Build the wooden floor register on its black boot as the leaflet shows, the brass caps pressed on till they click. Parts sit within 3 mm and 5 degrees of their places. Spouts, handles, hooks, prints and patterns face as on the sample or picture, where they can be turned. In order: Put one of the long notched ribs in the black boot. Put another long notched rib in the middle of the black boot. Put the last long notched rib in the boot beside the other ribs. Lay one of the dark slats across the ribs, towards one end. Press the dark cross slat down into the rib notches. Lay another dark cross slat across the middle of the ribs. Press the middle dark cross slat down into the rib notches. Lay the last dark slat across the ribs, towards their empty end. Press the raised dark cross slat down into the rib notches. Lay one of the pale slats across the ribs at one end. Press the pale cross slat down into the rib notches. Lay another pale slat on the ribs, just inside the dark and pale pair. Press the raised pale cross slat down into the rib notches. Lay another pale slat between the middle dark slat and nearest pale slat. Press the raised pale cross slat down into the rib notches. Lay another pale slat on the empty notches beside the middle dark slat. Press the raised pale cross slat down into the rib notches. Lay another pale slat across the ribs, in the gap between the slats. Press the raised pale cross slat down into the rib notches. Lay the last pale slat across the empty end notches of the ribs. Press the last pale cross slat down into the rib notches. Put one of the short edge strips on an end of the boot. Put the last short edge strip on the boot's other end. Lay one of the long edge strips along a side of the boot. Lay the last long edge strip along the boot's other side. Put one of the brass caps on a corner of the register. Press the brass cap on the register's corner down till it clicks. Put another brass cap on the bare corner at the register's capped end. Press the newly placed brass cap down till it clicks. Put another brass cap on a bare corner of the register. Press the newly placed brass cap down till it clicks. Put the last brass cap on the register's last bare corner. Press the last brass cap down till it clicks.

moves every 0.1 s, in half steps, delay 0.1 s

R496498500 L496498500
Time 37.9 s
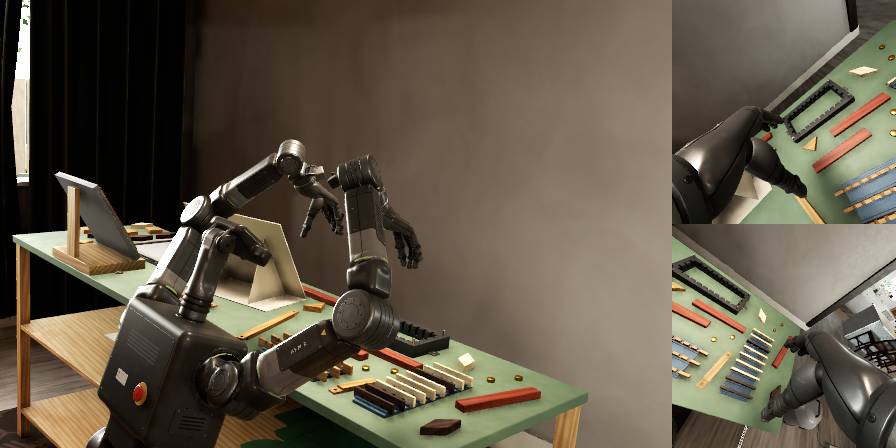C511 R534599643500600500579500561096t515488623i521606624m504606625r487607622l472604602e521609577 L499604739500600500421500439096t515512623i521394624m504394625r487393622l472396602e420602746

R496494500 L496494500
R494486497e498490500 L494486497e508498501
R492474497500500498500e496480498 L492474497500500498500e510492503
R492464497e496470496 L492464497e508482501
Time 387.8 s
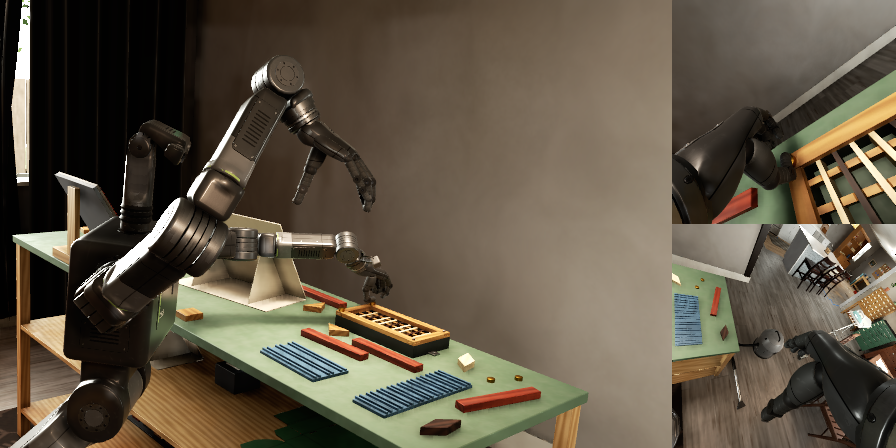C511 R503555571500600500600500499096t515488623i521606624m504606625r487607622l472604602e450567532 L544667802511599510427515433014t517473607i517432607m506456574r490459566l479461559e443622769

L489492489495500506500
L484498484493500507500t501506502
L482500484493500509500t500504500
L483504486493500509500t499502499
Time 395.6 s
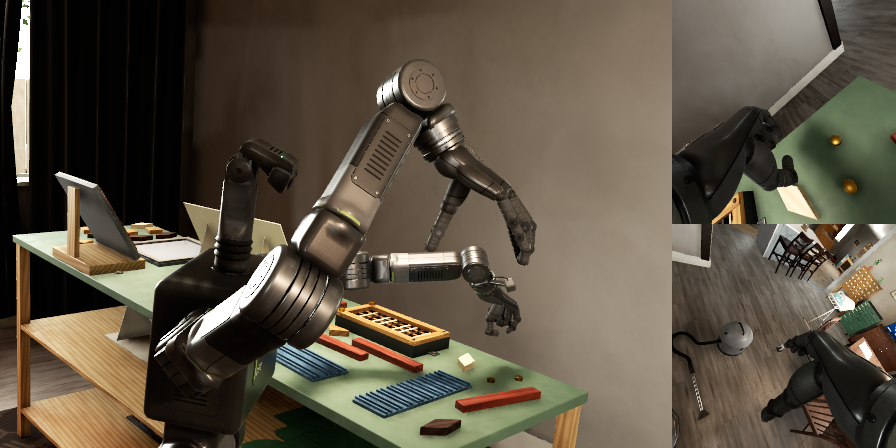C511 R551555494500600500599500485096t515488623i521606624m504606625r487607622l472604602e492566461 L617657709502600501419502441018t517476607i517430607m506456574r490459566l478461560e517618699

L467500432500486500500
L464506423500486500500
L469524432500488500500
L475544451500492500500
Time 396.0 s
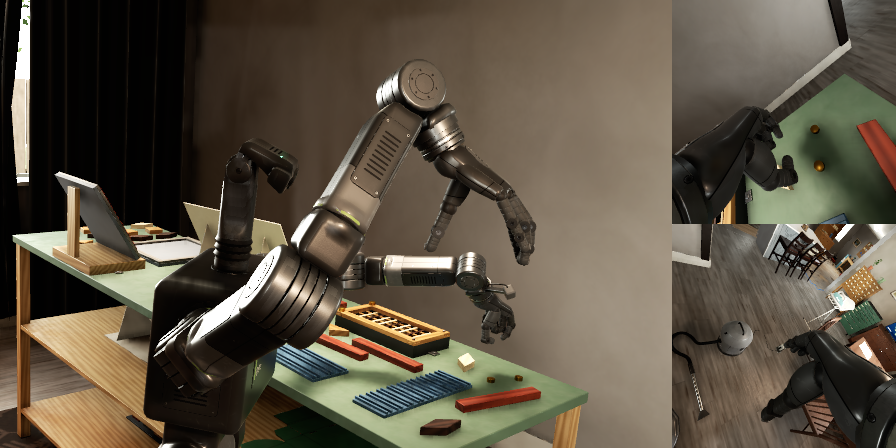C511 R551555494500600500599500485096t515488623i521606624m504606625r487607622l472604602e492566461 L610659695502600502425503434018t517476607i517430607m506456574r490459566l478461560e514619700

L487554474
L493554491500498502500
L498540498
L498524498
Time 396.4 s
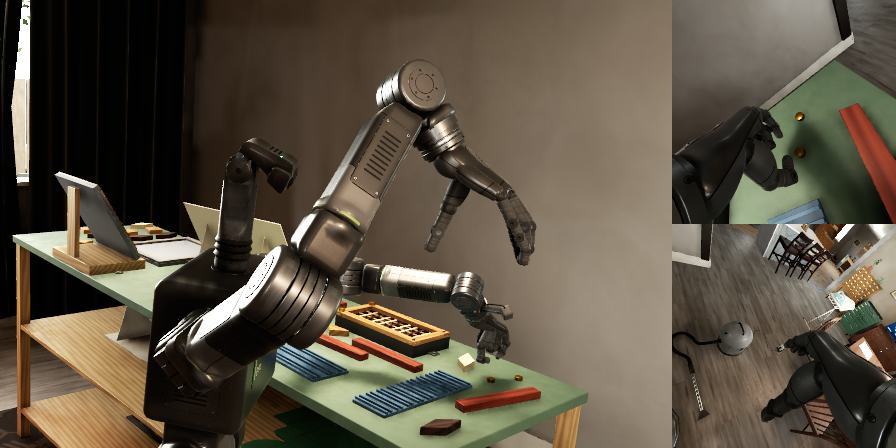C511 R551555494500600500599500485096t515488623i521606624m504606625r487607622l472604602e492566461 L609670692502600502426502432018t517476607i517430607m506456574r490459566l478461560e514622700

L500512498
hold
L498500500
hold
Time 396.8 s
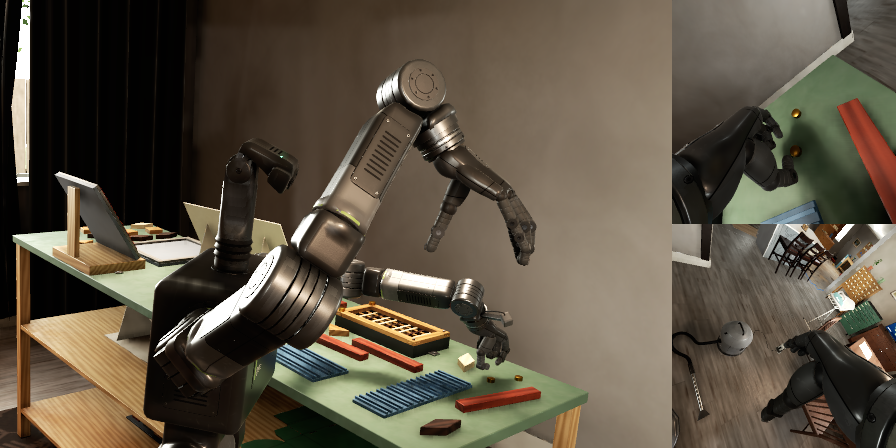C511 R551555494500600500599500485096t515488623i521606624m504606625r487607622l472604602e492566461 L609672692502600502426502432018t517476607i517430607m506456574r490459566l478461560e514623700

hold
L498498498
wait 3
L500510498
L500522498
L500532498
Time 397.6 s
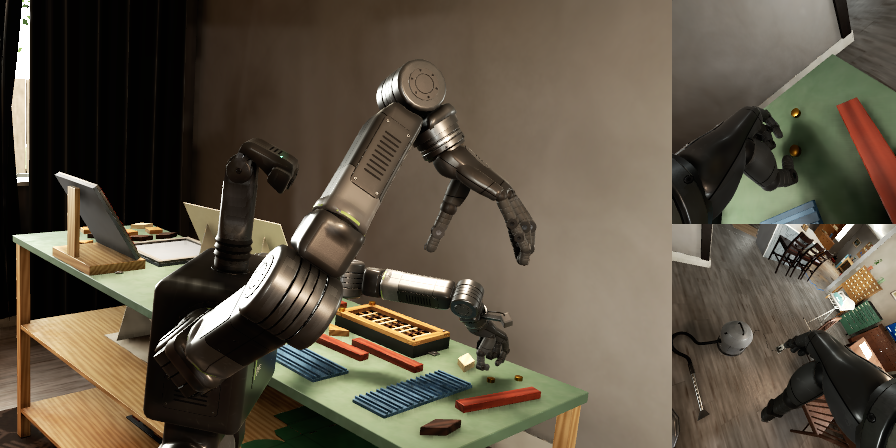C511 R551555494500600500599500485096t515488623i521606624m504606625r487607622l472604602e492566461 L609673692502600502426502432018t517476607i517430607m506456574r490459566l478461560e514623700

L500530498500500498500e502502498
L500528498
L498520500
L498512500
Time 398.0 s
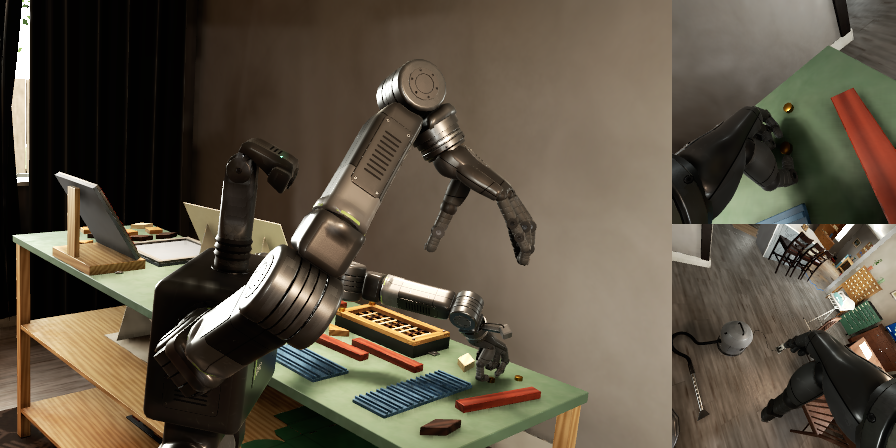C511 R551555494500600500599500485096t515488623i521606624m504606625r487607622l472604602e492566461 L609680692502600502426503432018t517476607i517430607m506456574r490459566l478461560e515624699

hold
hold
hold
Lt500497500i500502500
Lt500495500i500505500
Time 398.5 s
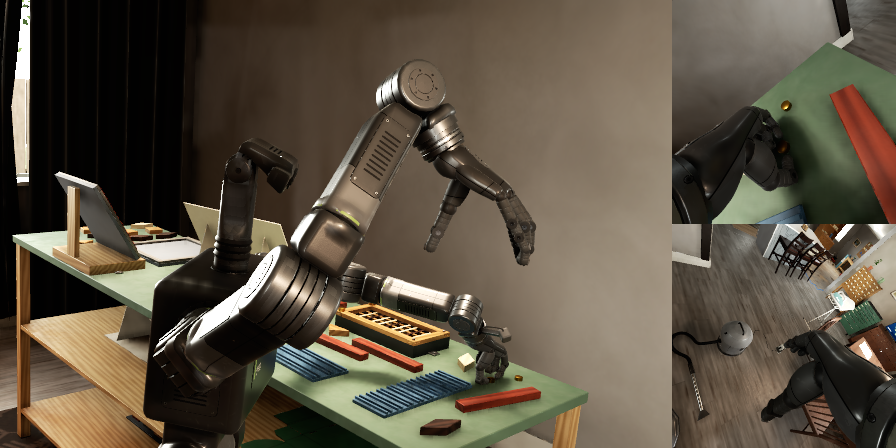C511 R551555493500600500599500485096t515488623i521606624m504606625r487607622l472604602e492566461 L609681692502600502426503432018t517476607i517430607m506456574r490459566l478461560e515625699

hold
Li500505500
Li500505500
Lt500498500
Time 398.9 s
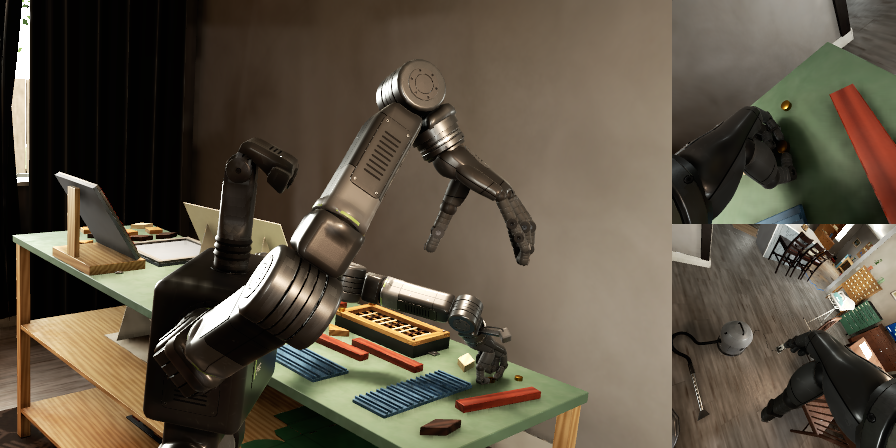C511 R551555493500600500599500485096t515488623i521606624m504606625r487607622l472604602e492566461 L609681692502600502426503432010t517471606i518436608m506456574r490459566l478461560e515625699

Lt500498500i500505500
Lt500499500i500501500
Lt501497498i501504498m500500499r500500499l501500499
Lt501493497i502507496m500500497r500500497l501500497
Lt501490495i502511494
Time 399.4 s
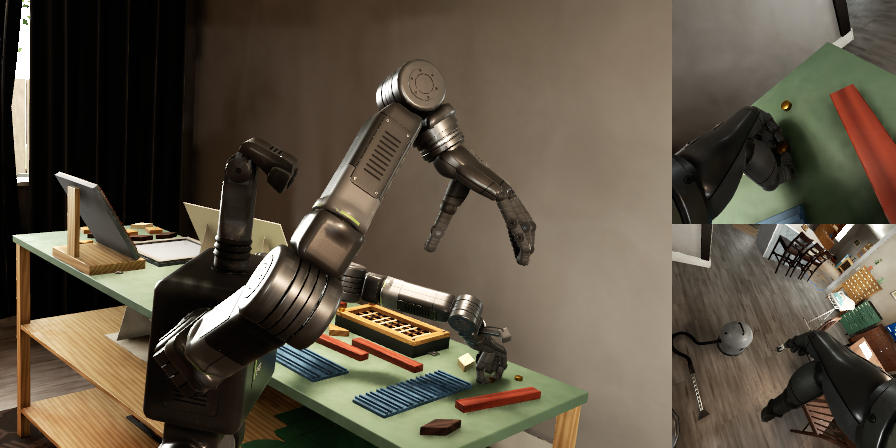C511 R551555493500600500599500485096t515488623i521606624m504606625r487607622l472604602e492566461 L609681692502600502426503432008t517470606i518439608m506456574r490459566l479461559e515625699

Lm500500497r500500497
Lt501489496i502512495m500500497r500500497l501500498
Lm500500497l501500498
Li502512494m500500497r500500497l500500498
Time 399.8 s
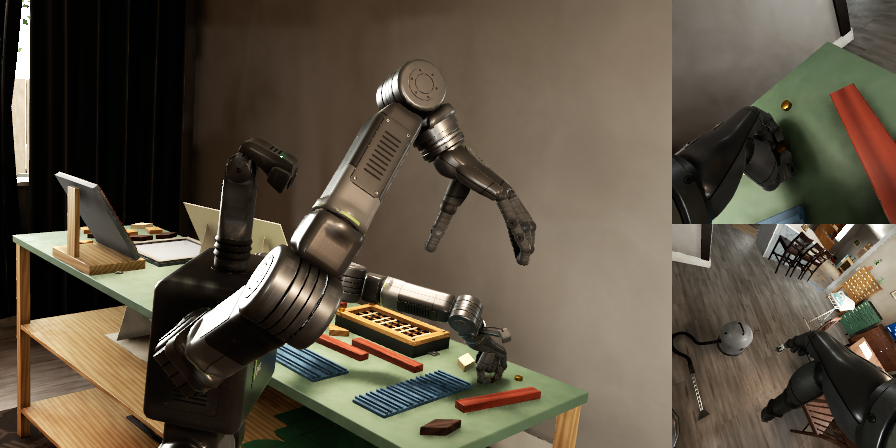C511 R551555494500600500599500485096t515488623i521606624m504606625r487607622l472604602e492566461 L609681692502600502426503432006t518469606i519439608m507456569r490459561l479461556e515625699

L498496498m500500497l500500498
L498486498m500500497r500499497l500500498
L498474498
L500462500m500500497r500499498l500499498
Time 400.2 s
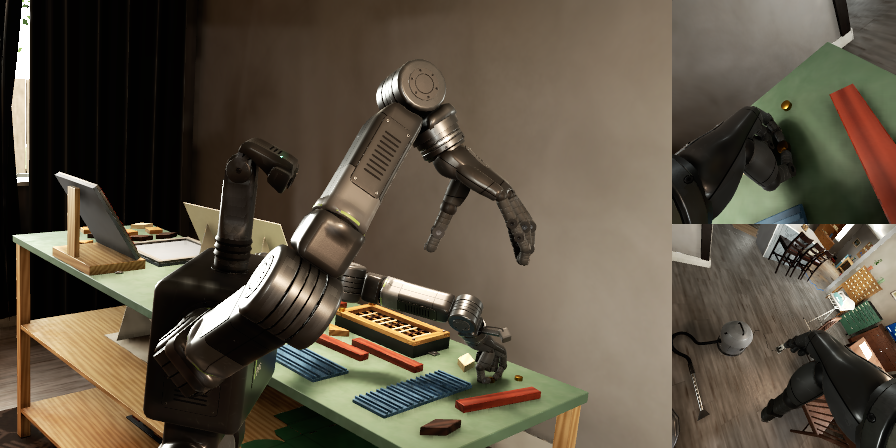C511 R551555494500600500599500485096t515488623i521606624m504606625r487607622l472604602e492566461 L609680692502600502426503432006t518469607i518439608m507456566r490459558l479460553e514624700

L498452498
L498436498
L496422502m500499499r500499499l500499499
L478416516500506500500
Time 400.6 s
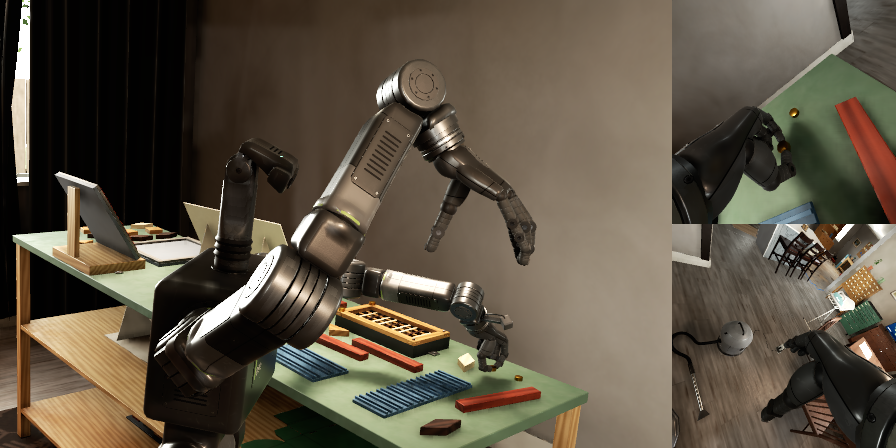C511 R551555494500600500599500485096t515488623i521606624m504606625r487607622l472604602e492566461 L609670692502600502426503432006t518469607i518439608m507456563r490459557l478460552e514621700

L456424531500514500500
L432448551500522500500
L417478561500528500500
L408496568500530500500
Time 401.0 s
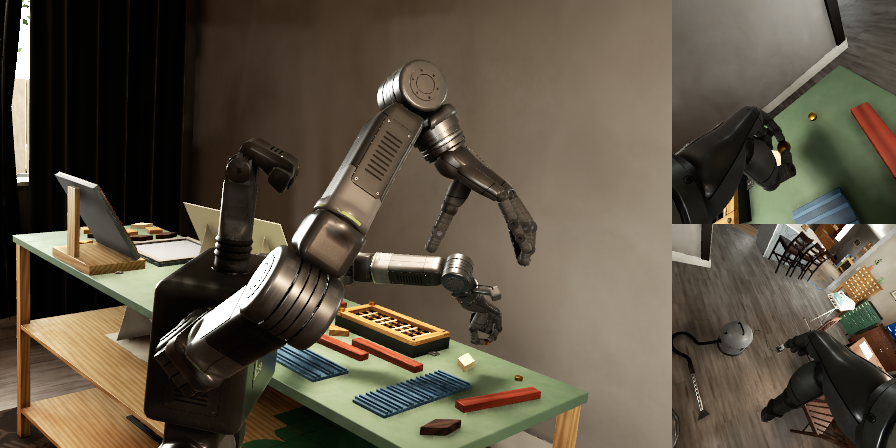C511 R551555493500600500599500485096t515488623i521606624m504606625r487607622l472604602e492566461 L600657699503600502419503441007t518469607i518439608m507455562r490458556l478459551e499614708

L408498568500530500500
L410496566500530502500
L412496565500530502500e398454509
L412498565498528500500e405462501
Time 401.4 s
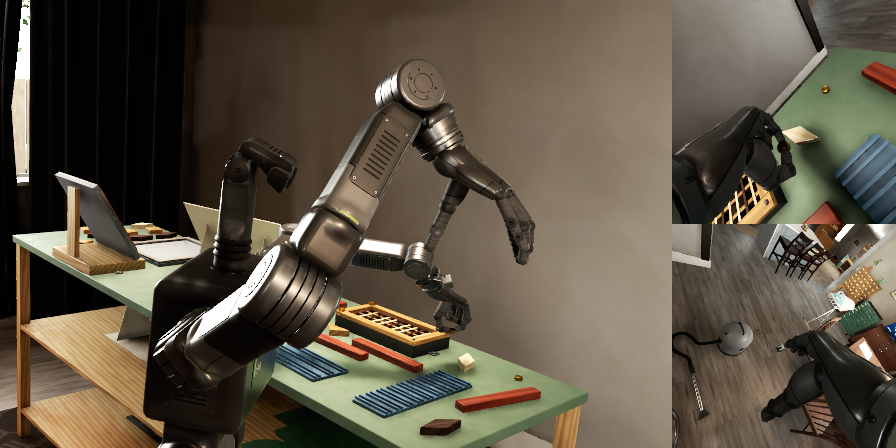C511 R550555494500600500599500485096t515488623i521606624m504606625r487607622l472604602e492566461 L583657712503600502410503457007t518469607i518439608m507455562r490458556l478459551e482606712

R500500496 L416504563498528500500
L434520553500522500500
L454536535500516500500
L478536514
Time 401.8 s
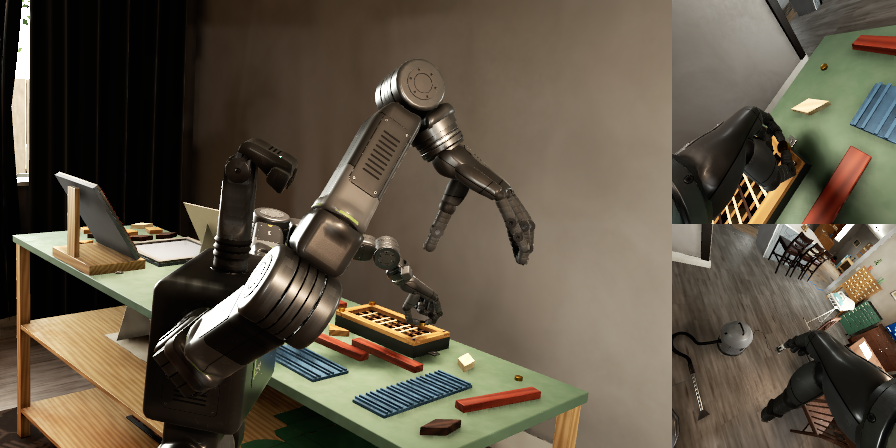C511 R550555494500600500599500485096t515488623i521606624m504606625r487607622l472604602e492566461 L566660725503600500403503476007t518469607i518439608m507455562r490458556l478459551e464599712

L492528503
L500516496502502502500
L502508498
L500502498
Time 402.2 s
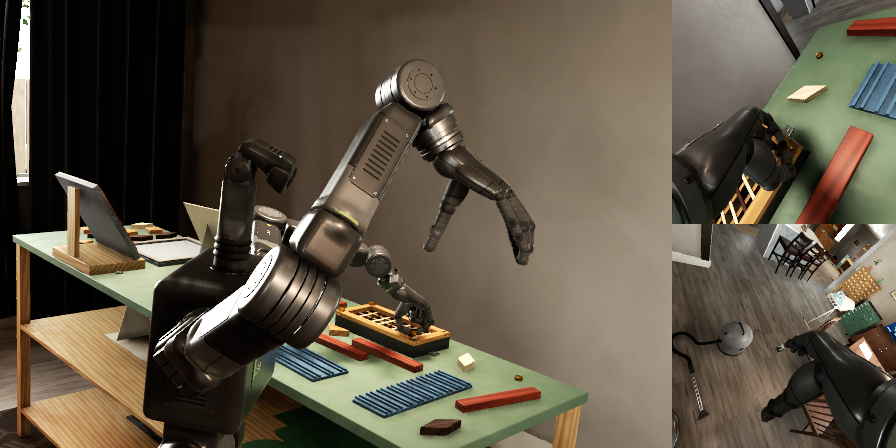C511 R550555494500600500599500485096t515488623i521606624m504606625r487607622l472604602e492567461 L564666727503600501402503479007t518469607i518439608m507455562r490458556l478459551e464599712

hold
L500500498
Lt499489495r499499499l500499500
hold
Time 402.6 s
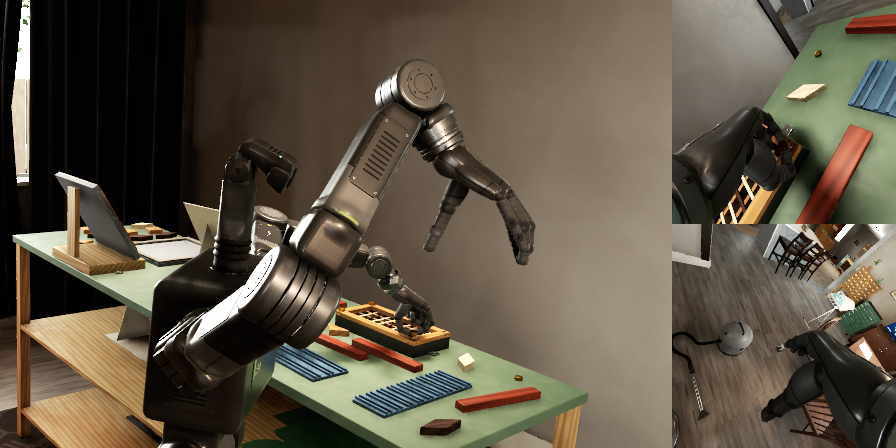C511 R550555494500600500599500485096t515488623i521606624m504606625r487607622l472604602e492567461 L564666727502600501402502479007t518469607i518439608m507455562r490458556l478459551e464599712

hold
hold
hold
hold
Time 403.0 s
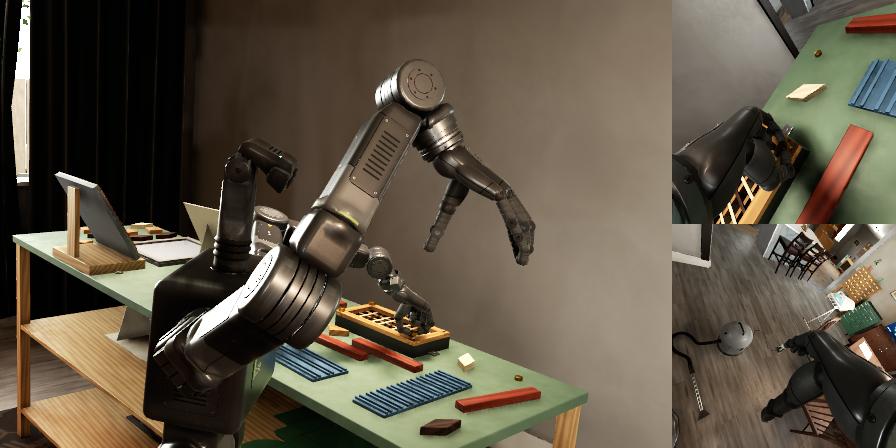C511 R550555494500600500599500485096t515488623i521606624m504606625r487607622l472604602e492567461 L564666727502600501402502479007t517468607i518439608m507455562r490457556l478458551e464599712

L502498498
hold
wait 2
L503502494
L505506493
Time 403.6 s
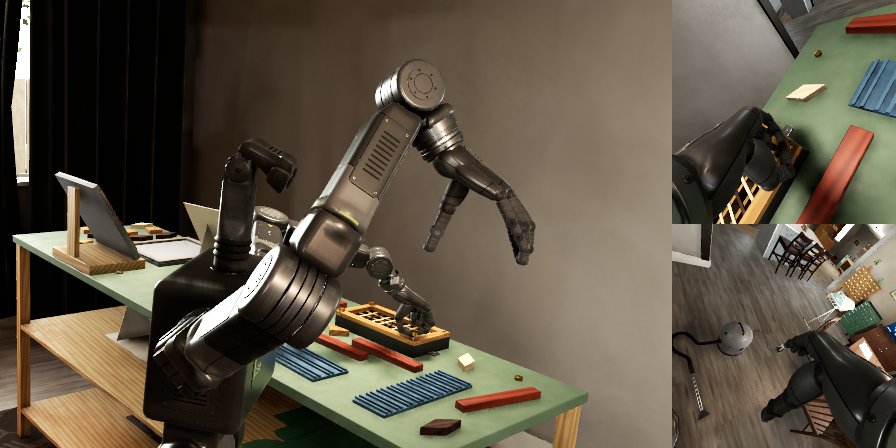C511 R550555494500600500599500485096t515488623i521606624m504606625r487607622l472604602e492567461 L564666727502600501402502478007t517468607i518439608m507455562r490457556l478458551e465599712

L503508494
L502506498
L500504498
L500504498
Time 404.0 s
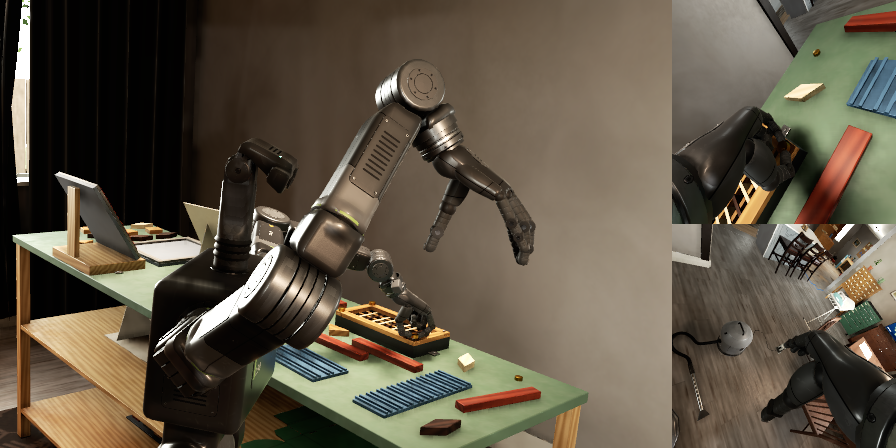C511 R550555494500600500599500485096t515488623i521606624m504606625r487607622l472604602e492567461 L565668726502600501402502479007t517468607i518439608m507455562r490457556l478458551e465599712

L500502498
L500502498t502490494
hold
hold
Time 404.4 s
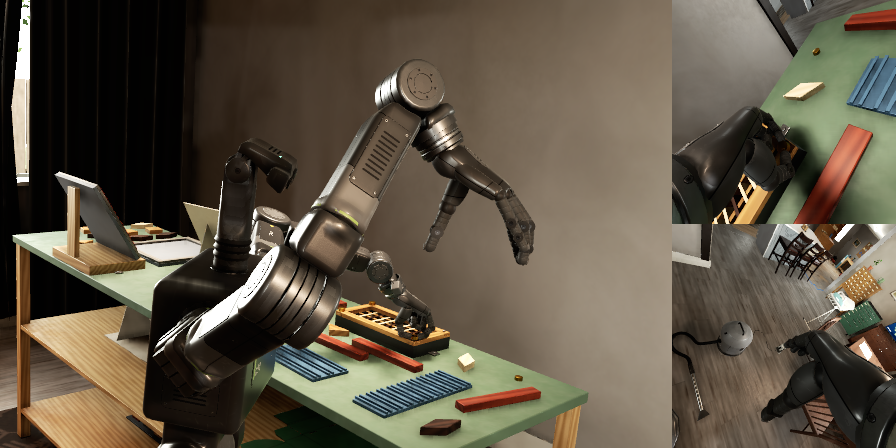C511 R550555494500600500599500485096t515488623i521606624m504606625r487607622l472604602e492567461 L564669726502600501402503478007t517468606i518439608m507455562r490457556l478458551e465599712

L502500496
hold
hold
Lt501492496i502509495
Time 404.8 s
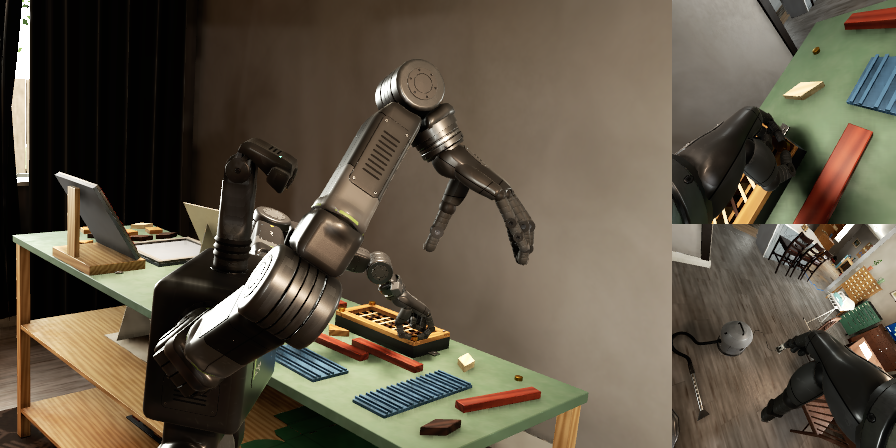C511 R550555494500600500599500485096t515488623i521606624m504606625r487607622l472604602e492567461 L564670726502600501402502478007t517469606i518439608m507455562r490457556l478458551e465599712

Lt500497499i500503499
Lt500501500i500499500
Lt500502500i500499500
Lt500503501i500498500
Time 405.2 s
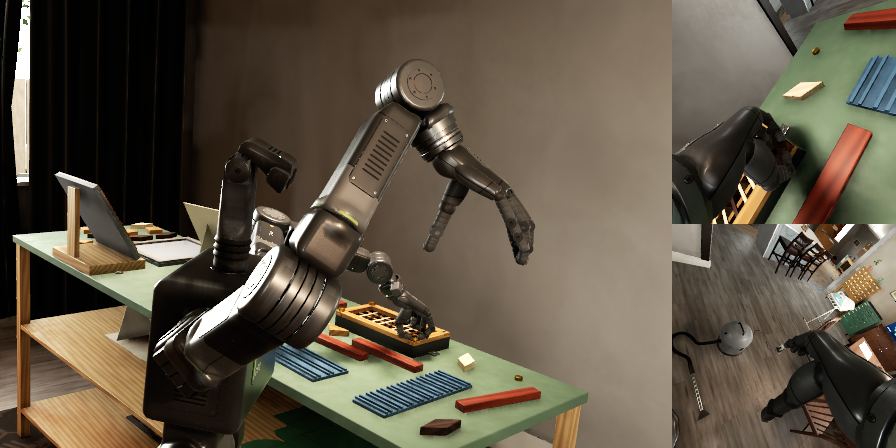C511 R550555494500600500599500485096t515488623i521606624m504606625r487607622l472604602e492567461 L564669726502600501402502478009t517470607i518438608m507455562r490457556l478458551e465599712

Lt500503501i500498500
Lt500505500i499495500m500501502r500501501l500501501
L500498500t500503499m500501506r500501502l501502504
Lt500501499m500502507r500502506l500501503
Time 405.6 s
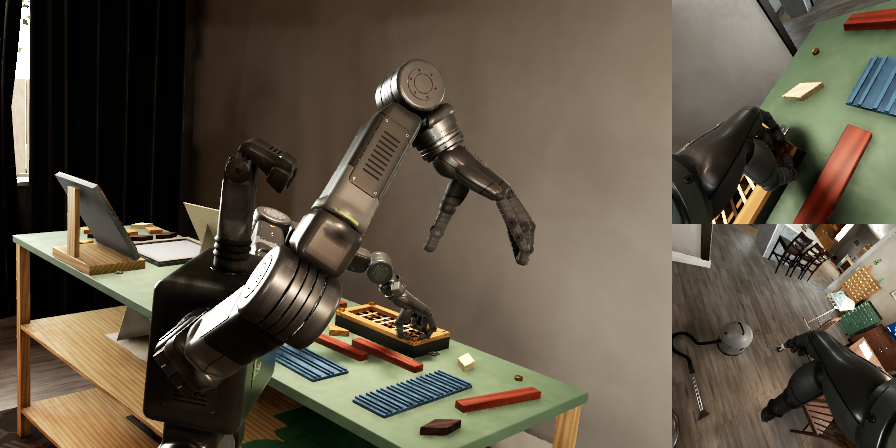C511 R550555493500600500599500485096t515488623i521606624m504606625r487607622l472604602e492567461 L565669726502600501402502479015t517475607i517433608m507456565r490458557l478459552e466599712

Li500499499m500501507r500501504l501502505
Lm500500506r500501506l500500503
Lr500501505l500500503
L500496498l501500502
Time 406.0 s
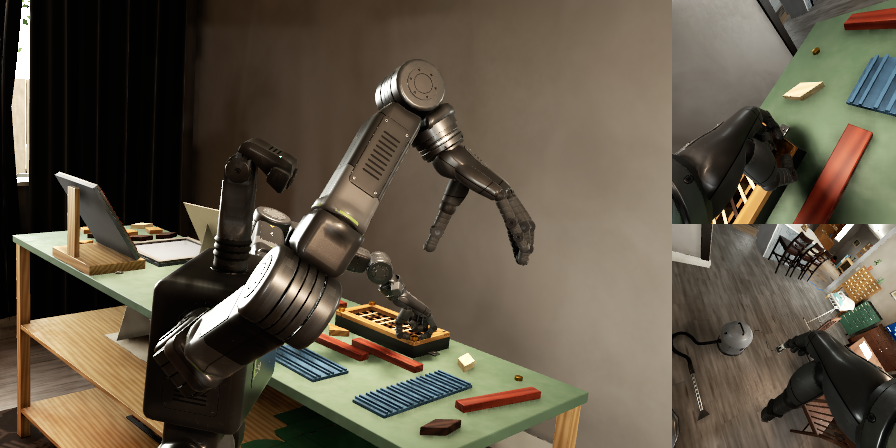C511 R550555494500600500599500485096t515488623i521606624m504606625r487607622l472604602e492567461 L565670726502600501402502479015t517474606i517432607m507457573r490460564l478460557e466599712

L500484498m500500501
L502472498500500498500r500500501l501500501
L508474499501500494500l500500501
L512486501501500490500
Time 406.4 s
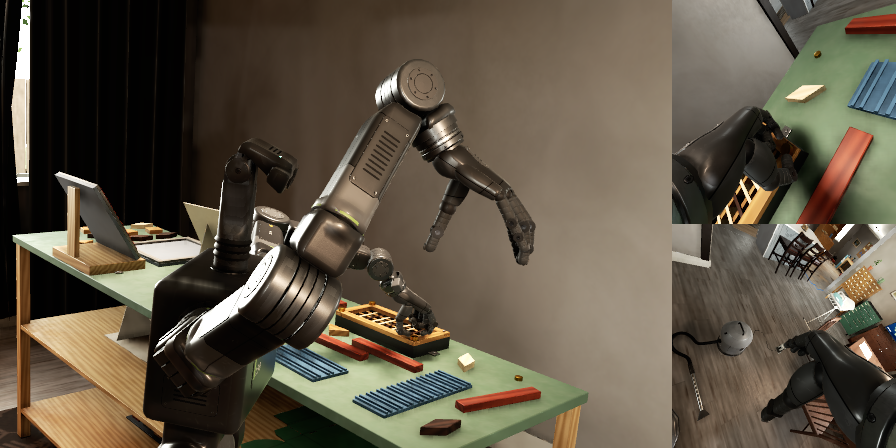C511 R550555494500600500599500485096t515488623i521606624m504606625r487607622l472604602e492567461 L565666726503600501402503478015t517474606i517432607m507457574r490460566l479460558e465599712

L516494502501500488500l500501501
L516498502503500488500
L516498500503500488500
L514500500503500490500
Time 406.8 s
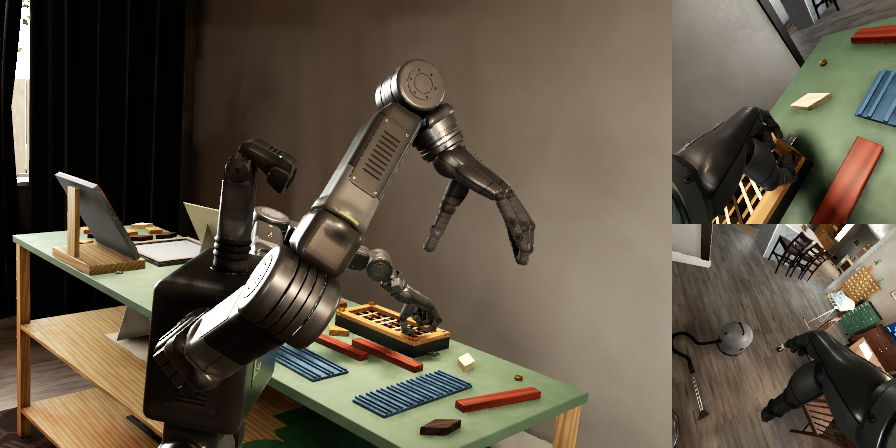C511 R550555494500600500599500485096t515488623i521606624m504606625r487607622l472604602e492567461 L569665727512599502403512479015t517474606i517432607m507457574r490460566l478461559e465599712

L510506499501500492500
L506514499
L502520500
L500526500
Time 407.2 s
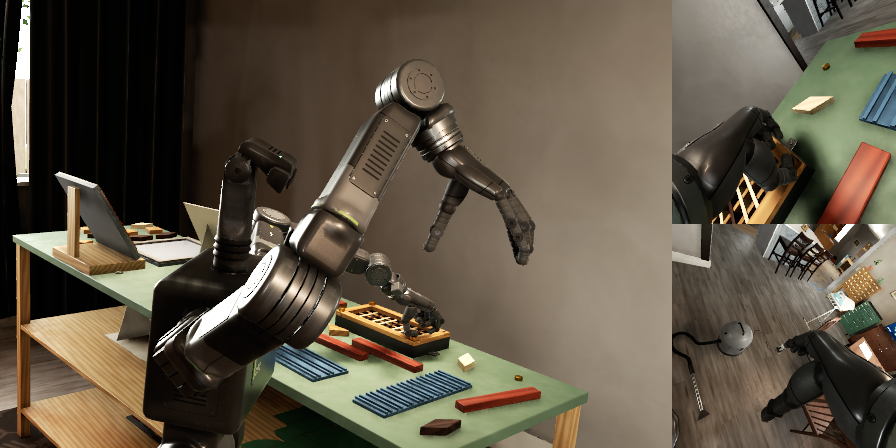C511 R550555493500600500599500485096t515488623i521606624m504606625r487607622l472604602e492566461 L570667727516599503404516479014t517473605i517432607m507457574r490460566l478461559e466600712

L500532498
L502540500
L504542500
L506544503t501503504
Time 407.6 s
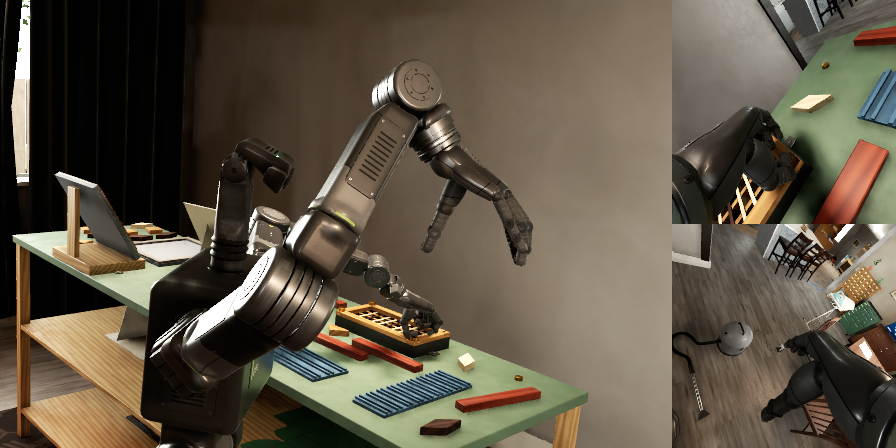C511 R549555492500600500599500485096t515488623i521606624m504606625r487607622l472604602e492567461 L569668727516599503404517478012t516471602i517432607m507457574r490460566l478461559e466600712

L506548503t501504505
L506550503t501505506
Lt502506507
Lt502507508
